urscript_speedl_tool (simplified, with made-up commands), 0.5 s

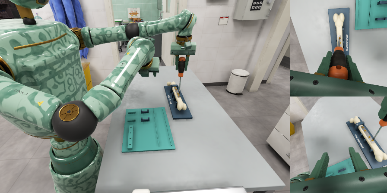R 6 275 621, 12 71 69, 99 0 -17, 50. L 174 275 682, 3 100 4, -97 2 25, 33. Base. Camera 1345, -2 54 84, 100 3 0

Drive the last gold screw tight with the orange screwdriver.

right: speedl(in_tool([0.000, 0.000, 0.000, 0.00, 0.00, 0.00]), a=5)
right: rq_move(140)
left: speedl(in_tool([0.008, 0.011, 0.001, -0.07, 0.00, -2.21]), a=5)
left: rq_move(255)
set_base([0.000, 0.000, 0.000])
